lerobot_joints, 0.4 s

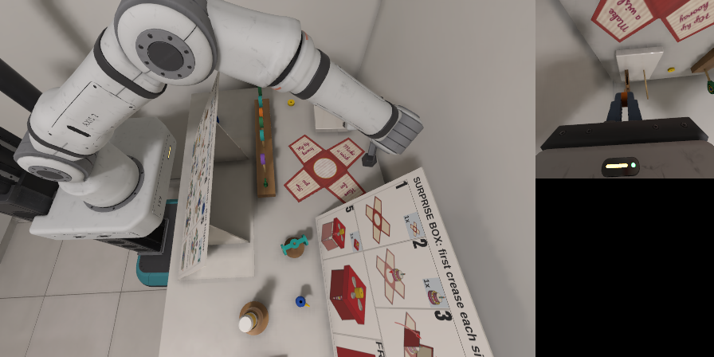R joints 1 51 78 58 65 58, 711 158 132, 3 77 -64, -100 4 -1, 9. Torso joints 485. Camera 504 -273 636, -6 44 -90, 100 -1 -7
{"j1.pos": 1.2, "j2.pos": 50.7, "j3.pos": 78.4, "j4.pos": 57.6, "j5.pos": 65.4, "j6.pos": 58.2, "grip.pos": 8, "t1.pos": 485.1}

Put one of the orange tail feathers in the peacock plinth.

{"j1.pos": 0.7, "j2.pos": 50.0, "j3.pos": 80.3, "j4.pos": 58.3, "j5.pos": 64.4, "j6.pos": 57.2, "grip.pos": 7, "t1.pos": 485.1}
